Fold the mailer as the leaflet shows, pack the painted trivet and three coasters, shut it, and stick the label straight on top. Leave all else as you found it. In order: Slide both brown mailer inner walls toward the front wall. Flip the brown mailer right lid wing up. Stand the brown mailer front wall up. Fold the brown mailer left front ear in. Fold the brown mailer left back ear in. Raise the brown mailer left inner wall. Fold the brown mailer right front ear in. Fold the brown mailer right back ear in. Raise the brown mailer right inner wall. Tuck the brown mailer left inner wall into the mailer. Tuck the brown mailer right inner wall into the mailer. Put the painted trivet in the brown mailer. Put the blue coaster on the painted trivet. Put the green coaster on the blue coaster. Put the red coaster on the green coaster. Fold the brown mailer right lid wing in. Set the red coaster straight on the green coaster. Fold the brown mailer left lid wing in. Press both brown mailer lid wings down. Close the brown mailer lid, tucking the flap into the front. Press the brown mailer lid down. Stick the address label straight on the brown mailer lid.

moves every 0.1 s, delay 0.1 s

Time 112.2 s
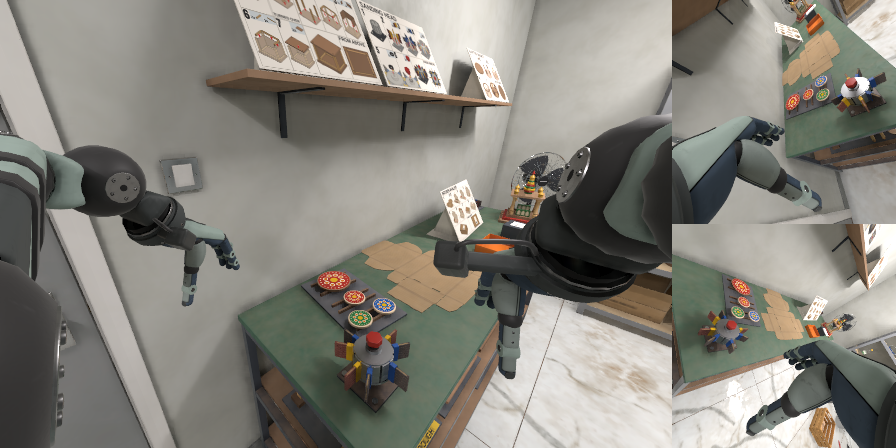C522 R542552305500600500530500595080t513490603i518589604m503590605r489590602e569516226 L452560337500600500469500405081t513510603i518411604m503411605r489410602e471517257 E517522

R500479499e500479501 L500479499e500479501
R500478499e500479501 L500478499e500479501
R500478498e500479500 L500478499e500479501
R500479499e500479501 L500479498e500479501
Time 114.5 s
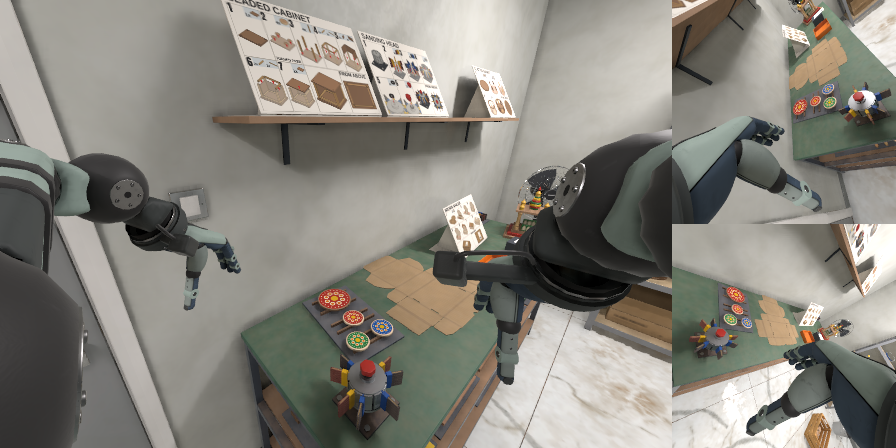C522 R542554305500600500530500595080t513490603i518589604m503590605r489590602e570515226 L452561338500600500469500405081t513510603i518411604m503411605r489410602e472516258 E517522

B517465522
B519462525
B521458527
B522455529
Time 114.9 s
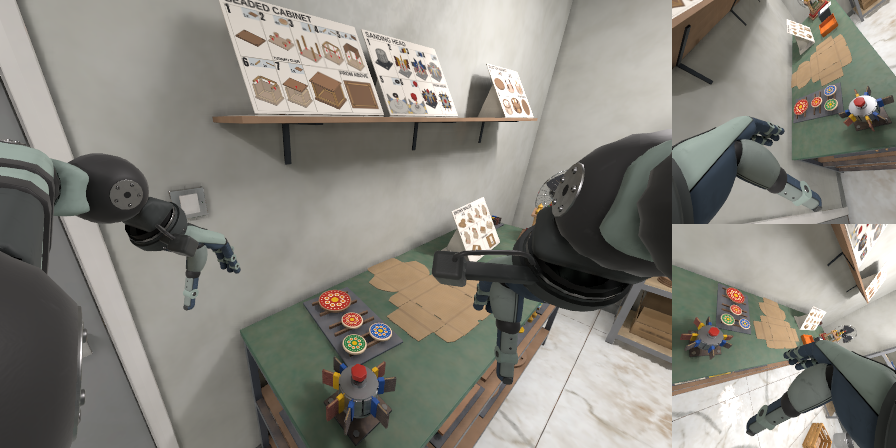C522 R542554305500600500530500595080t513490603i518589604m503590605r489590602e570515226 L452561338501600500469500405081t513510603i518411604m503411605r489410602e472516258 E517522

B524452531
B526449533
B527446534
B528444536
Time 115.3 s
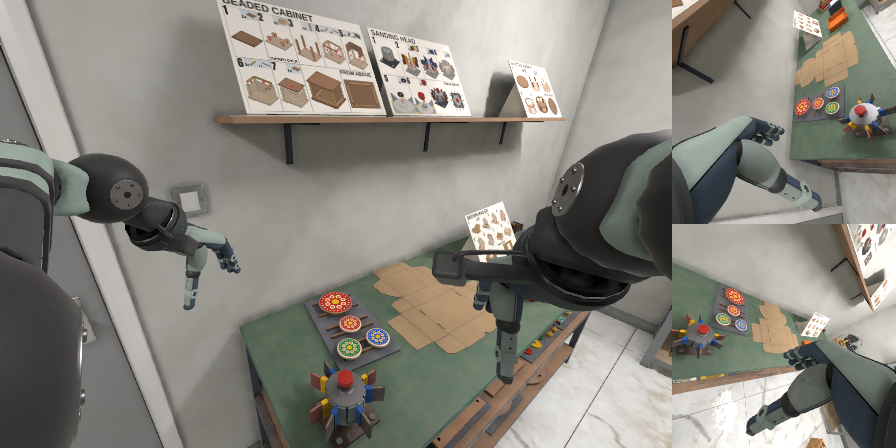C522 R542554305500600500530500595080t513490603i518589604m503590605r489590602e570515227 L452561338501600500469500405081t513510603i518411604m503411605r489410602e472516258 E517522

B530441538
B531439539
B531438540
B532437541
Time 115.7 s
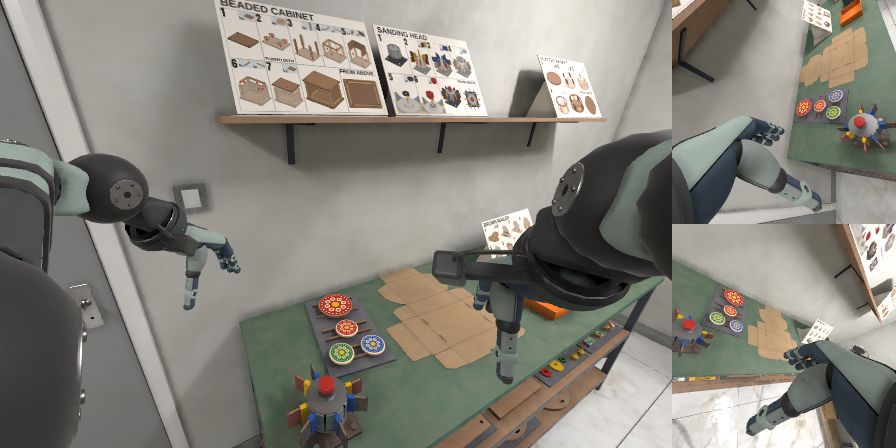C522 R542554305500600500530500595080t513490603i518589604m503590605r489590602e570515227 L452561338501600500469500405081t513510603i518411604m503411605r489410602e472516258 E517522

B534435542
B534433543
B534433543
B535432544
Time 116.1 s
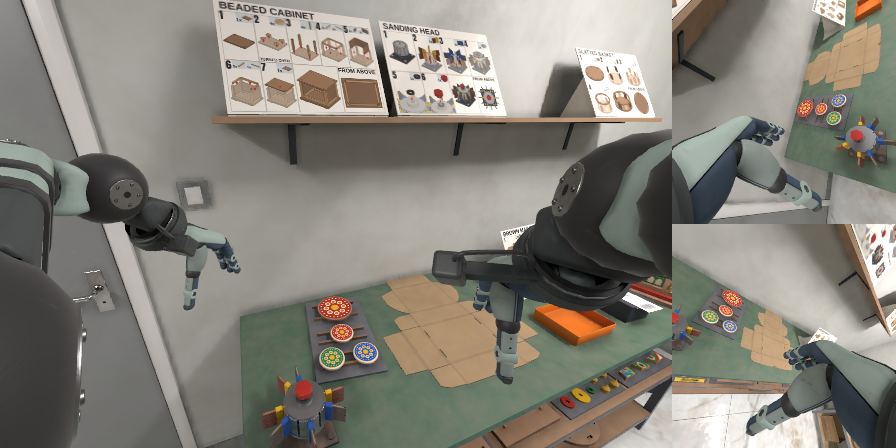C522 R542554305500600500530500595080t513490603i518589604m503590605r489590602e570515227 L452561338501600500469500405081t513510603i518411604m503411605r489410602e472516258 E517522

B535431544
B535432544
B535432544
B535432544
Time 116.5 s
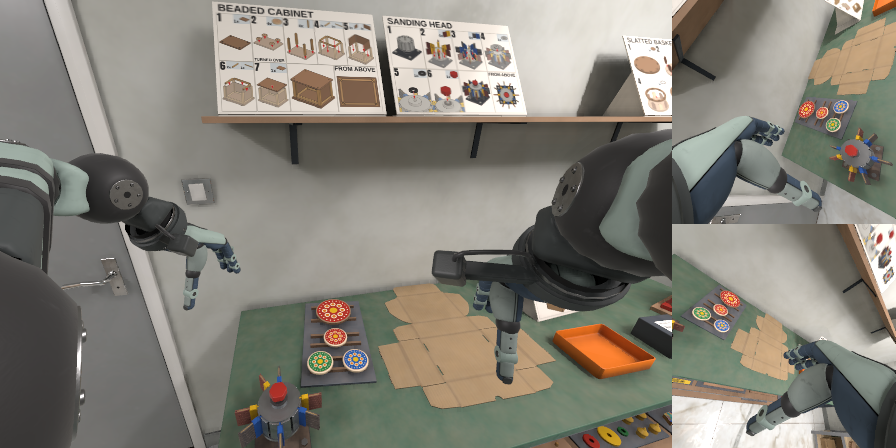C522 R542554305500600500530500595080t513490603i518589604m503590605r489590602e570515227 L452561338500600500469500405081t513510603i518411604m503411605r489410602e471516258 E517522

B534433543
B534434543
B534435542
B533436542
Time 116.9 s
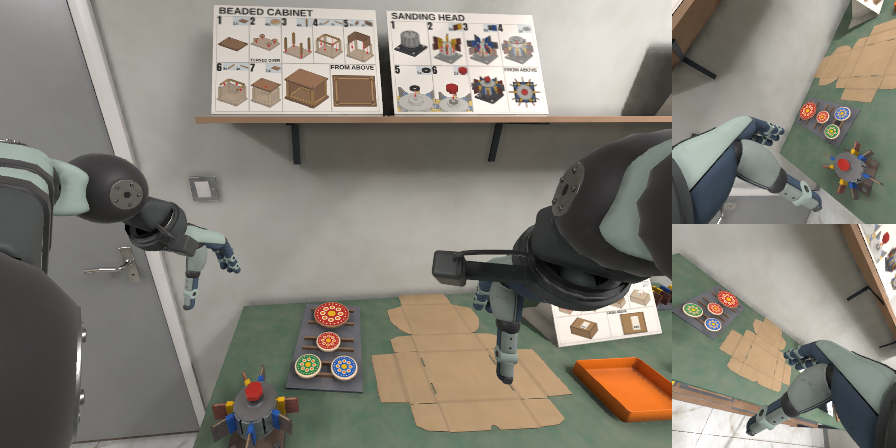C522 R542554305500600500530500595080t513490603i518589604m503590605r489590602e569515227 L452561338500600500469500405081t513510603i518411604m503411605r489410602e471516258 E517522

B531438540
B531439539
B530441538
B528443536
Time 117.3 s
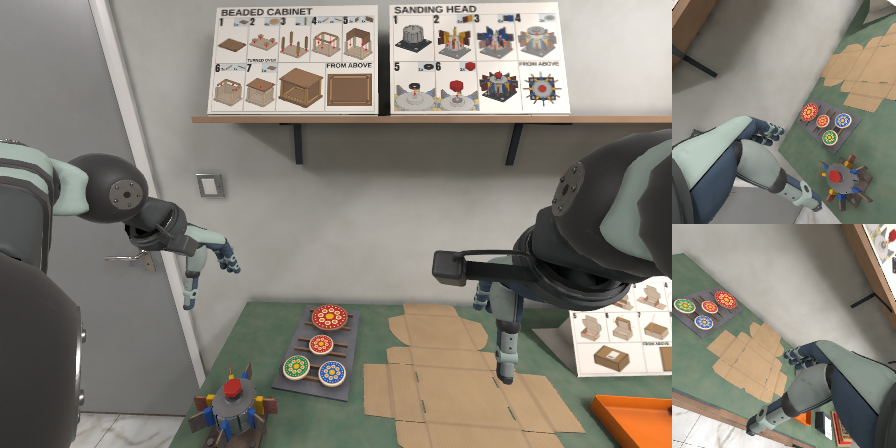C522 R542554305500600500530500595080t513490603i518589604m503590605r489590602e570515226 L452561338500600500469500405081t513510603i518411604m503411605r489410602e471516258 E517522

B527446535
B526448533
B525451531
B523454529
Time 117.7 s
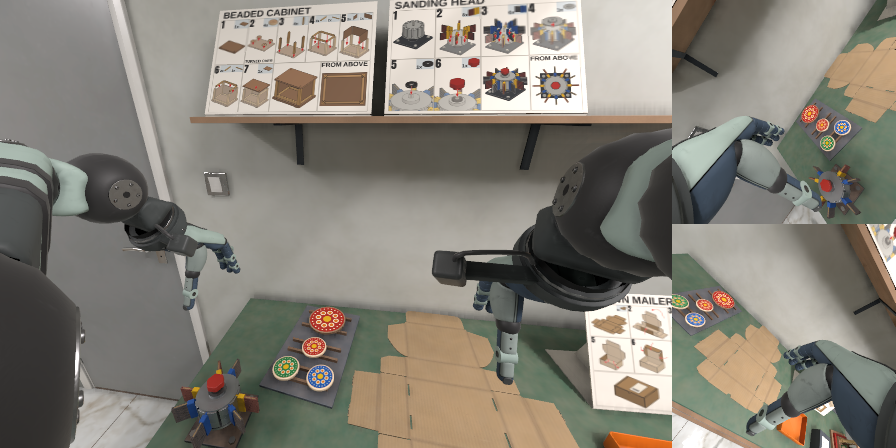C522 R542554305500600500530500595080t513490603i518589604m503590605r489590602e569515226 L452561338500600500469500405081t513510603i518411604m503411605r489410602e471516258 E517522

B521458527
B519461525
B517465523
B515468521
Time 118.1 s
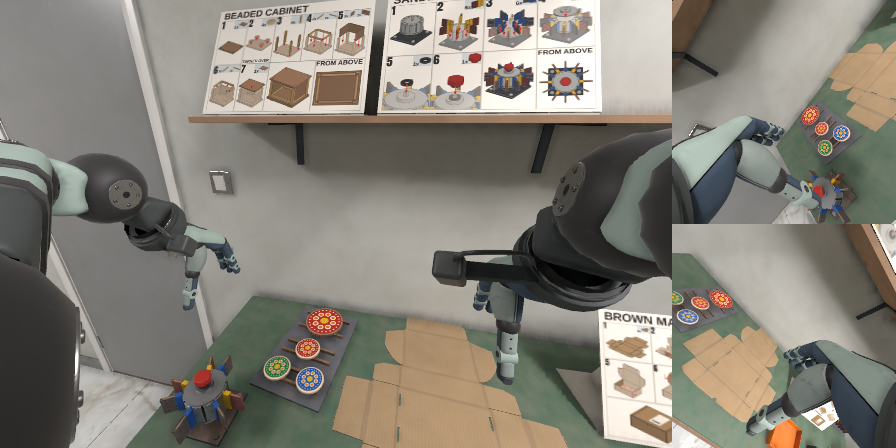C522 R542554305500600500530500595080t513490603i518589604m503590605r489590602e569515226 L452561337500600500469500405081t513510603i518411604m503411605r489410602e471516258 E517522

B514472518
B512476515
B510480513
B508483511
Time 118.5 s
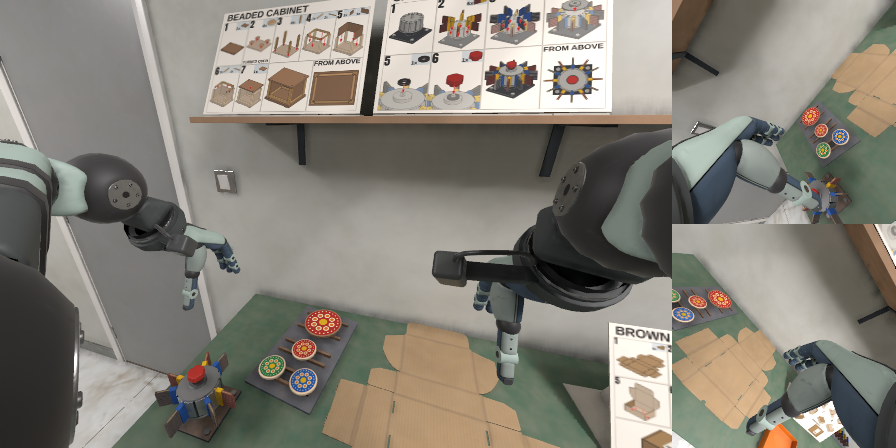C522 R541554305500600500530500595080t513490603i518589604m503590605r489590602e569515226 L452561337500600500469500405081t513510603i518411604m503411605r489410602e471516258 E517522

B506487508
B503492505
hold
hold
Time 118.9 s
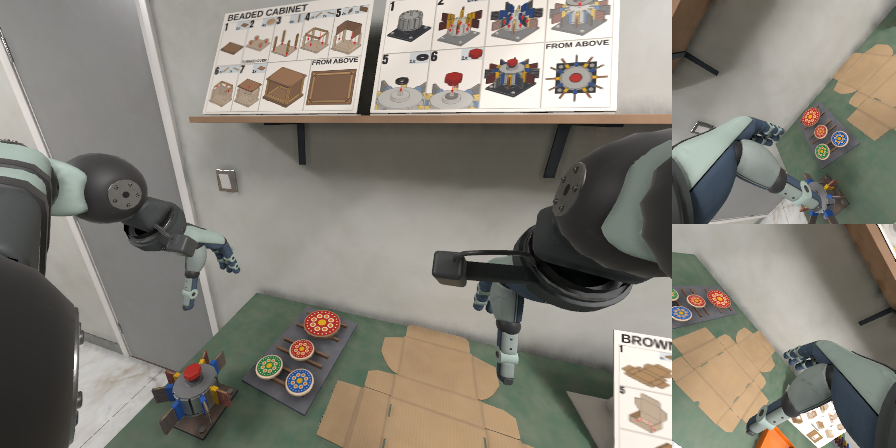C522 R541554305500600500530500595080t513490603i518589604m503590605r489590602e569515226 L451561337500600500469500405081t513510603i518411604m503411605r489410602e471516257 E517522

hold
hold
hold
hold
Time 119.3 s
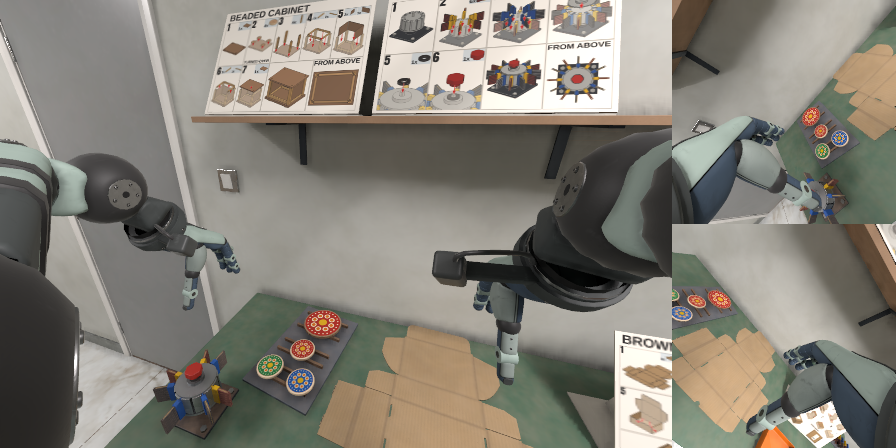C522 R542554305500600500530500595080t513490603i518589604m503590605r489590602e570515226 L452561338501600500469500405081t513510603i518411604m503411605r489410602e472516258 E517522

hold
hold
hold
E498504
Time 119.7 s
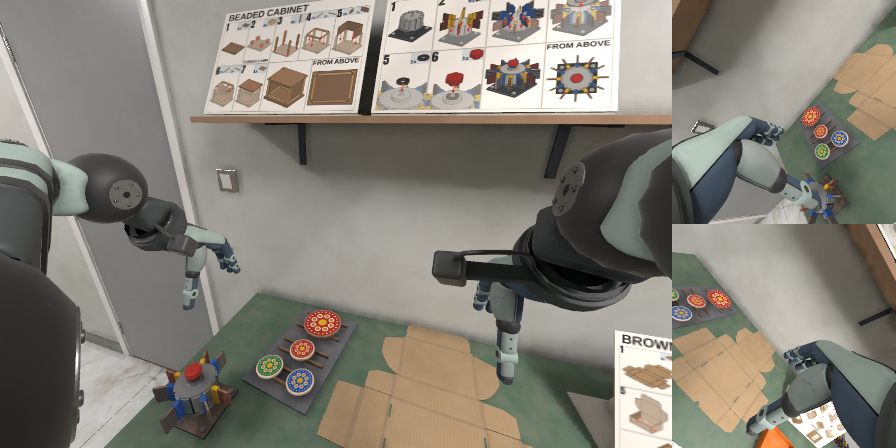C522 R542554305500600500530500595080t513490603i518589604m503590605r489590602e570515226 L452561338500600500469500405081t513510603i518411604m503411605r489410602e471516258 E517522

E486524
E468555
E451585
E443600
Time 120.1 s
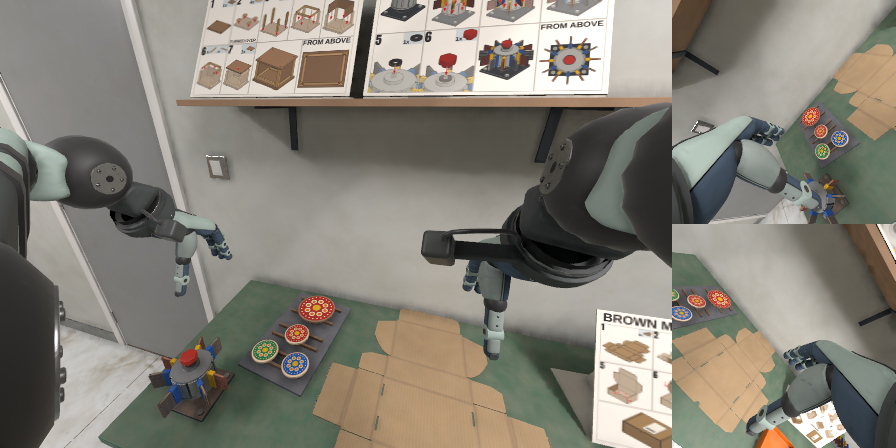C527 R538552307500600500525500597080t513490603i518589604m503590605r489590602e570513230 L446559335500600500473500404081t513510603i518411604m503411605r489410602e470514257 E515527

E446593
E462567
hold
hold
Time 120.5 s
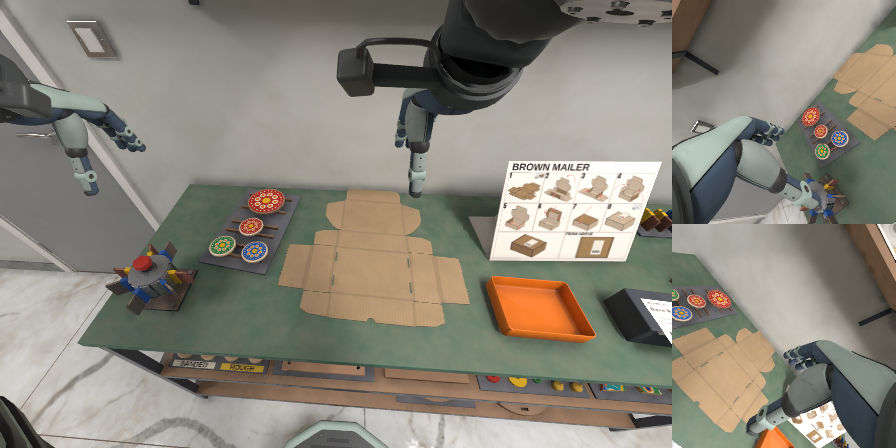C549 R519544317500600500503500600080t513490603i518589604m503590605r489590602e568505248 L424551324500600500496500400081t513510603i518411604m503411605r489410602e464506252 E502549

hold
hold
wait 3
Lt508496501i500497499m500499500
Lt533475500i501490495m500490498r500496499
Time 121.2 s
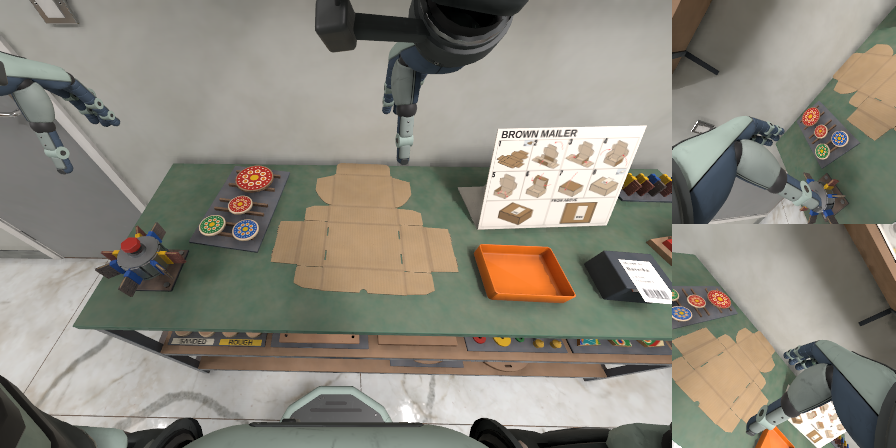C552 R517543318500600500500500600080t513490603i518589604m503590605r489590602e567504251 L421550322500600500498500400081t513510603i518411604m503411605r489410602e464505252 E500552

Lt550449488i503477486m500482496r498486494
Lt542428471i504473480m500467485r497480490
Lt508424460r497478486
Lt487445468i502488489m500480486
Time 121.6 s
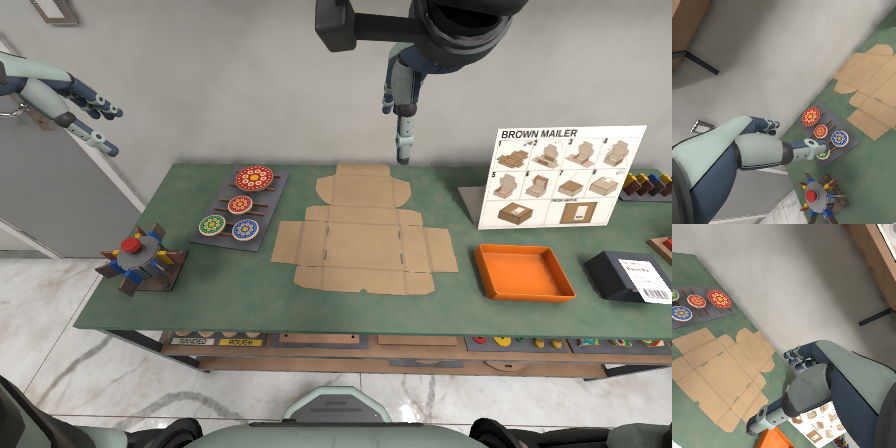C552 R517543318500600500500500600080t513490603i518589604m503590605r489590602e567504251 L421550322500600500499500400063t562468595i520393595m503392601r488398597e464505252 E500552

Lm500491491r499491493
Lt491491494i501496496r499493493
R501500499 Lt493496499i501499498
R505508502500498500500 L505509501500502500500t496498500r499496496
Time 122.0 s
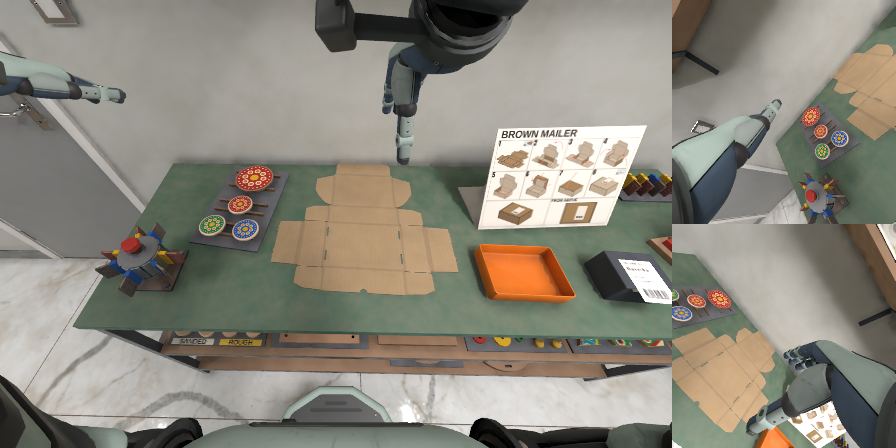C552 R517543318500600500500500600080t513490603i518589604m503590605r489590602e567504251 L421550322500600500498500400025t551415563i522383586m503372587r486382586e464505252 E500552

R512521506500496500500 L512522505500505500500i500499498
R518530509501495500500 L518532509500507500500i500497497e505502504
R521534511501495501500 L521536510500508500500i500497497e501500500
R521536510500495501500 L522539509500508500500r500499499e501501502
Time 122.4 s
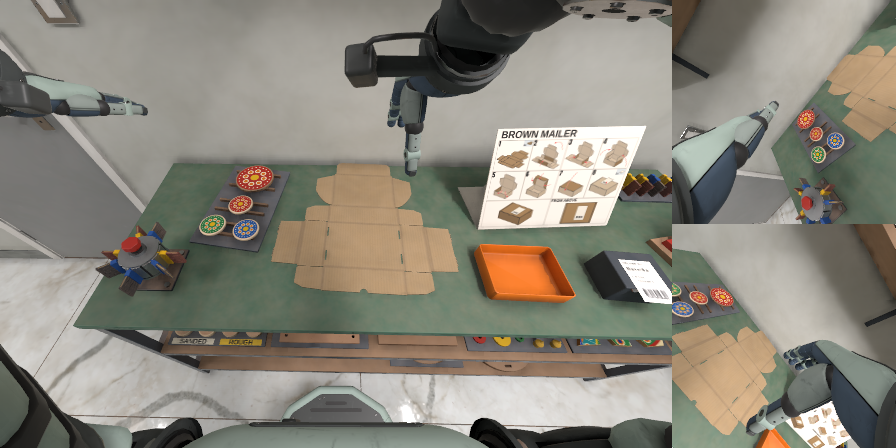C552 R521550321500600501496499600080t513490603i518589604m503590605r489590602e574506254 L425559325501600500492500400024t547413563i522381583m503371585r485378582e466506254 E500552

R520537510500495500500e530521520 L522540509500507501500t501500500e500502506
R521539511501495500500e530525523 L523543511500507501500e501504512
R522541513501495500500e529526519 L525545512500507500500e501506518
R523543514501495500500 L526546513500508500500e497506521
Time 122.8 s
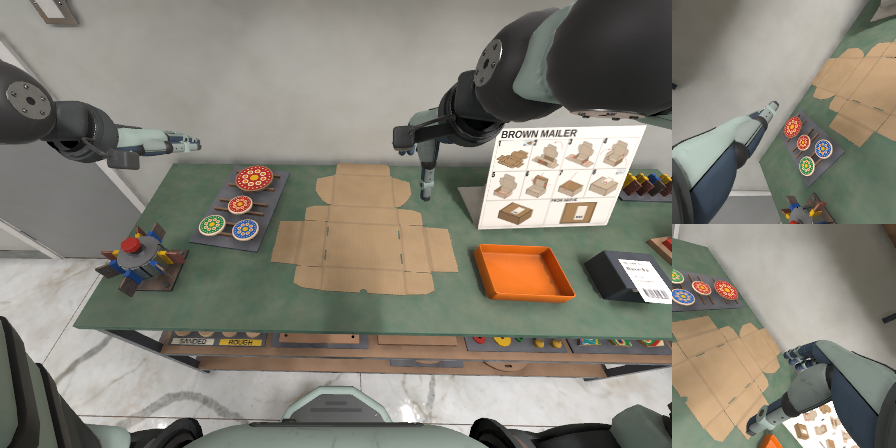C552 R530567326500600501488499599080t513490603i518589604m503590605r489590602e587515262 L435576330500600499481499402025t548413563i522379581m503371585r485377581e466506256 E500552

R524544513500495500500 L526546513500508500500t499499500e491505521
R523544513500495500500 L526547512501507500500e485505522
R522543513501495500500 L525547512501507500500e485508526
R522543513501495500500 L525546512500507500500e486512530
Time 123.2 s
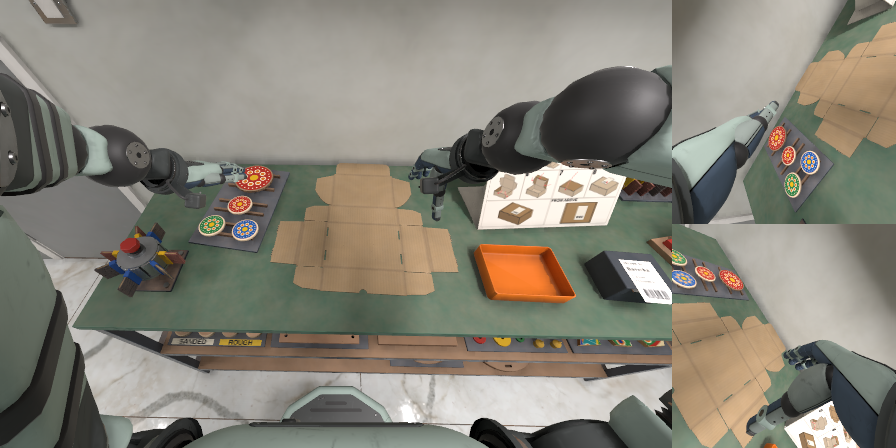C552 R540586333499600501481499598080t513490603i518589604m503590605r489590602e598526267 L446596335500600499471499404025t547413563i522379581m503371585r485377581e462508265 E500552

R523543513501495501500e519527505 L525544513500507500500e492518534
R523542514501495501500e517527504 L524543513500508500500e491520534
R522541513501495500500e515528505 L523542512500508500500e492523533
R521540512500495500500 L521539511501507500500
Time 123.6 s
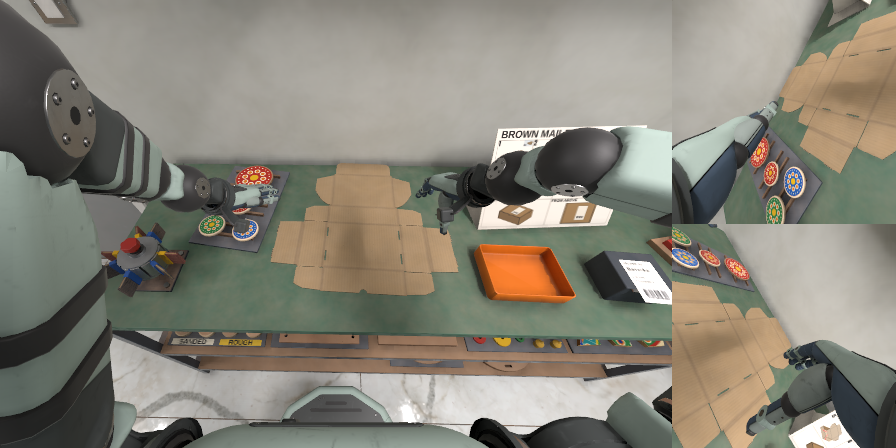C552 R550604339499600502474497596080t513490603i518589604m503590605r489590602e606538269 L457616341499600499460498408025t547413563i522379581m503371585r485377581e458515278 E500552

R520537512500495500500 L518536511501507500500
R519535511501495500500 L517533510500508500500
R517533510501495500500 L515529509500508500500
R516530509501496500500 L509520506
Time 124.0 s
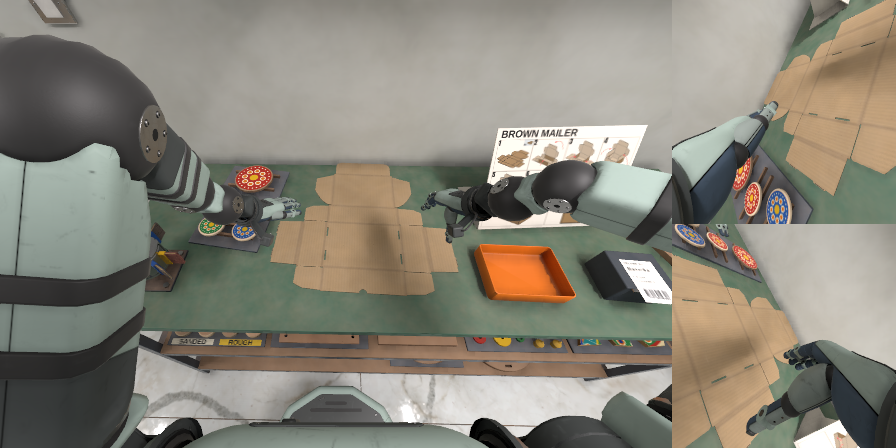C552 R559621345499600503466497594080t513490603i518589604m503590605r489590602e611548271 L465631346499600499450498413025t547413563i522379581m503371585r485377581e458526290 E500552

R514526509501496500500
R510517505501497500500
R504507501
L499499498500501499500
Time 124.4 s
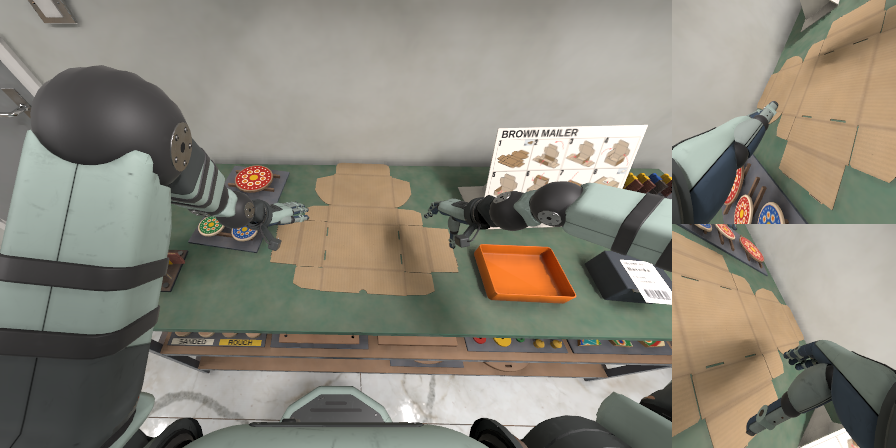C552 R566632348499600503461497592080t513490603i518589604m503590605r489590602e613555272 L468637348499600499447498415025t547413563i522379581m503371585r485377581e458530293 E500552

R498498499500500500500
L499500499500500500500
hold
hold
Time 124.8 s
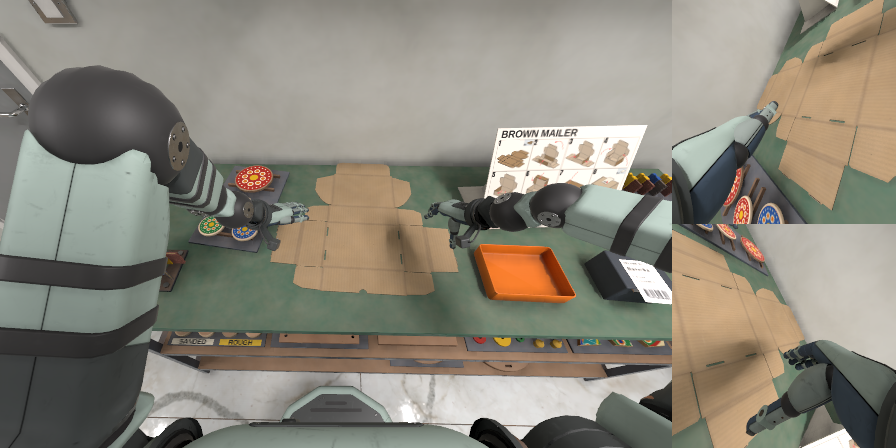C552 R566633349499600503461496592080t513490603i518589604m503590605r489590602e613555272 L468637348499600499446499416025t547413563i522379581m503371585r485377581e458530293 E500552

L499499499
hold
R498498498 L497499499
hold
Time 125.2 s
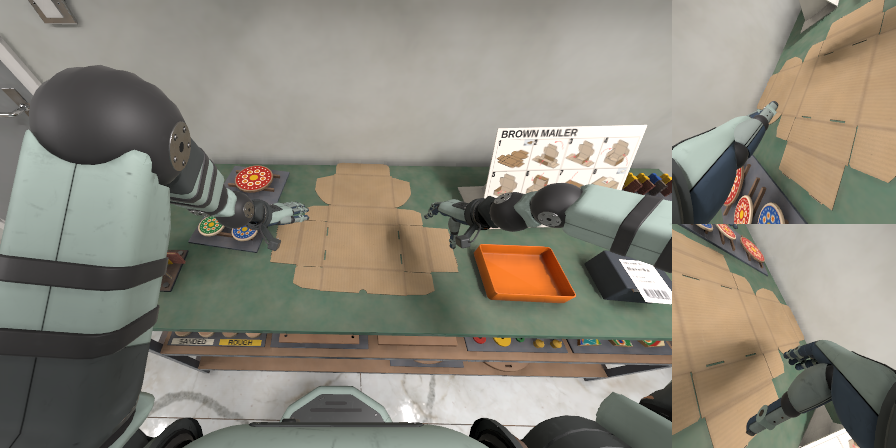C552 R566633349499600503461496592080t513490603i518589604m503590605r489590602e613555272 L468636348499600499446499416025t547413563i522379581m503371585r485377581e458530293 E500552

hold
hold
R503509508497507500500 L497511510495494502500
R508520517493515499500 L493524522490488504500
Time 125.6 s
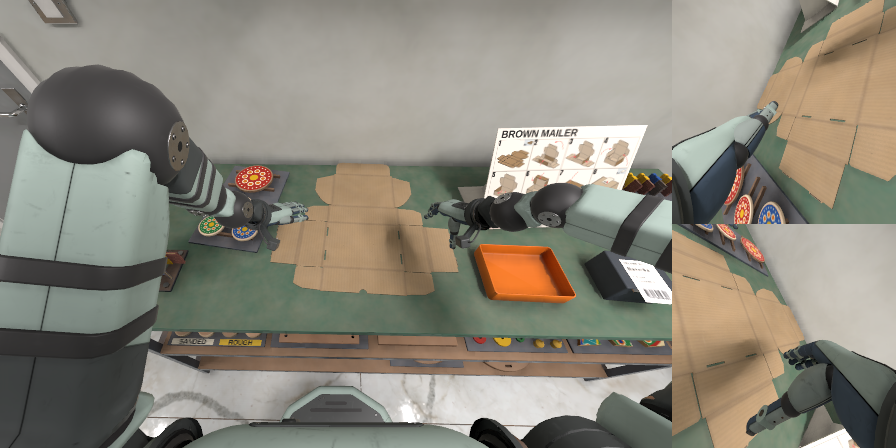C552 R566632348499600503461496592080t513490603i518589604m503590605r489590602e613555272 L468636348499600499446499416025t547413563i522379581m503371585r485377581e457530293 E500552

R511528525491518499500 L491533532488485505500
R513530529491518499500 L491535534488485505500
R514531528492518498500e473517534 L494532527488486505500
R512530525492518498500 L498526518490487505500
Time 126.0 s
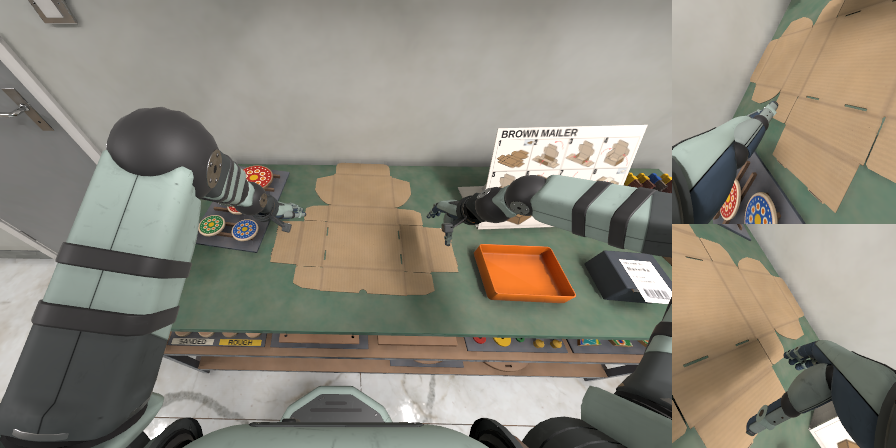C552 R571643358499600492483508598080t513490603i518589604m503590605r489590602e604556284 L465649359494598481464481409025t547413563i522379581m503371585r485377581e459543301 E500552

R507526519492518499500 L500521508494491504500
R503522514493517499500 L500517501
R500518507496511499500 L499512498
R499516501 L499509498
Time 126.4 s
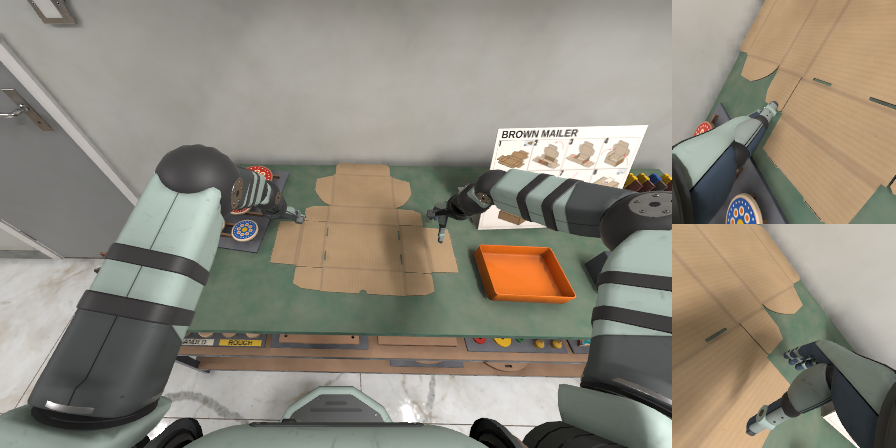C552 R574655367497598480509520598080t513490603i518589604m503590605r489590602e592564295 L464659364493595470478469407025t547413563i522379581m503371585r485377581e459555305 E500552

R500512498
R500509497 L500501499
R500505498
hold
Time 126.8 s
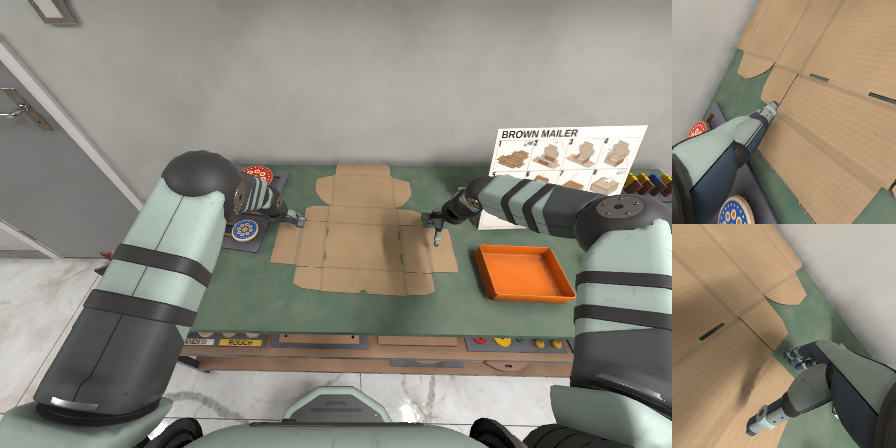C552 R574661367496598479513521597080t513490603i518589604m503590605r489590602e590568297 L464662364492595470478469407025t547413563i522379581m503371585r485377581e459557306 E500552

hold
hold
hold
R499499499 L499500498
R499500499 L499501498
